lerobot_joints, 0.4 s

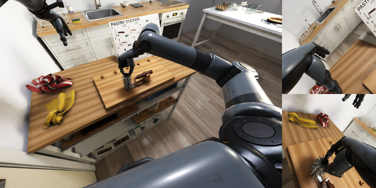R joints 53 60 -42 114 83 -66 15, 562 -83 152, -14 12 -98, 68 73 -1, 8, tips 15 29 123, 25 61 125, 6 45 64, -13 42 58. L joints 95 46 -71 43 -97 68 -162, 770 174 280, 0 0 -100, -100 0 0, 96, tips 17 13 122, 29 -106 123, 6 -107 125, -18 -107 121. Torso joints 654. Camera 122 -23 522, 58 -19 -79, -31 -95 0
{"right_j1.pos": 52.8, "right_j2.pos": 60.0, "right_j3.pos": -41.8, "right_j4.pos": 113.8, "right_j5.pos": 83.4, "right_j6.pos": -66.1, "right_j7.pos": 14.8, "right_grip.pos": 8, "right_thumb_x.pos": 15.1, "right_thumb_y.pos": 28.7, "right_thumb_z.pos": 123.0, "right_index_x.pos": 24.7, "right_index_y.pos": 60.8, "right_index_z.pos": 125.0, "right_middle_x.pos": 5.6, "right_middle_y.pos": 44.7, "right_middle_z.pos": 63.6, "right_ring_x.pos": -13.4, "right_ring_y.pos": 41.6, "right_ring_z.pos": 57.5, "left_j1.pos": 95.1, "left_j2.pos": 46.2, "left_j3.pos": -70.9, "left_j4.pos": 42.6, "left_j5.pos": -96.9, "left_j6.pos": 68.0, "left_j7.pos": -162.1, "left_grip.pos": 100, "left_thumb_x.pos": 16.9, "left_thumb_y.pos": 12.6, "left_thumb_z.pos": 122.0, "left_index_x.pos": 29.1, "left_index_y.pos": -106.0, "left_index_z.pos": 123.5, "left_middle_x.pos": 5.6, "left_middle_y.pos": -106.9, "left_middle_z.pos": 124.6, "left_ring_x.pos": -18.0, "left_ring_y.pos": -107.0, "left_ring_z.pos": 121.0, "t1.pos": 654.2}

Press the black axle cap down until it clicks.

{"right_j1.pos": 52.9, "right_j2.pos": 60.0, "right_j3.pos": -41.8, "right_j4.pos": 113.8, "right_j5.pos": 83.5, "right_j6.pos": -66.2, "right_j7.pos": 14.8, "right_grip.pos": 18, "right_thumb_x.pos": 16.2, "right_thumb_y.pos": 26.1, "right_thumb_z.pos": 123.0, "right_index_x.pos": 24.9, "right_index_y.pos": 65.7, "right_index_z.pos": 124.9, "right_middle_x.pos": 5.6, "right_middle_y.pos": 42.7, "right_middle_z.pos": 70.7, "right_ring_x.pos": -13.4, "right_ring_y.pos": 40.6, "right_ring_z.pos": 62.7, "left_j1.pos": 95.1, "left_j2.pos": 46.2, "left_j3.pos": -70.9, "left_j4.pos": 42.6, "left_j5.pos": -96.9, "left_j6.pos": 68.0, "left_j7.pos": -162.1, "left_grip.pos": 100, "left_thumb_x.pos": 16.8, "left_thumb_y.pos": 12.6, "left_thumb_z.pos": 122.0, "left_index_x.pos": 29.1, "left_index_y.pos": -105.9, "left_index_z.pos": 123.5, "left_middle_x.pos": 5.6, "left_middle_y.pos": -106.9, "left_middle_z.pos": 124.6, "left_ring_x.pos": -18.0, "left_ring_y.pos": -107.0, "left_ring_z.pos": 121.0, "t1.pos": 654.2}
